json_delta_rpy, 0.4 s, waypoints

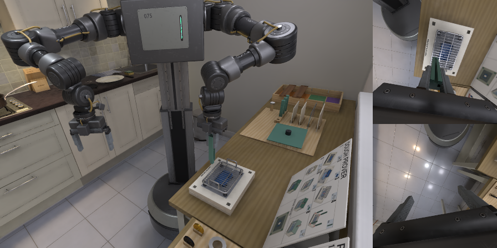R 491 -258 1003, 0 0 -100, 0 100 0, 110. L 431 188 960, -1 0 -100, 60 80 0, 20. Base. Camera 1103 129 1413, -88 -5 -47, -3 100 -6

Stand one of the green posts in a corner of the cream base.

{"right": {"position": {"x": -0.4, "y": 0.3, "z": 0.3}}, "left": {"position": {"x": 46.7, "y": -70.5, "z": -14.4}, "rotation": {"roll": -0.2, "pitch": -0.5, "yaw": 1.1}, "grip": 0.08}}
